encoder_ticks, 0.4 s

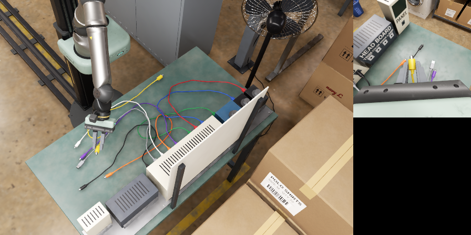R joints 11 27 -19 105 -41 15 64, 582 -331 1050, 42 -53 -74, -79 -62 0, 17. Torso joints 541. Camera 1180 -584 2336, -33 39 -86, 68 73 7
2168,2350,1835,3238,1583,2220,2771,17,541

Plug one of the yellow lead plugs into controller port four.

2087,2320,1872,3282,1542,2181,2761,0,541
